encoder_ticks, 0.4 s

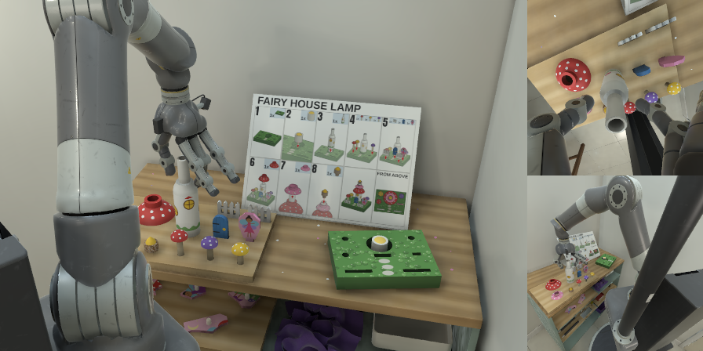R joints -56 24 -13 100 -14 69 102, 440 374 180, 0 -3 -100, 18 -98 3, 66, tips 0 -46 176, 30 125 157, 0 43 178, -30 119 162. Torso joints 771. Camera -173 -591 828, 57 65 -50, 75 -66 0
1410,2316,1895,3184,1884,2829,3210,66,0,-46,176,30,125,157,0,43,178,-30,119,162,771

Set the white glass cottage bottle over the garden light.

1414,2343,1900,3209,1913,2763,3228,65,0,-45,176,30,125,157,0,43,178,-30,124,157,771
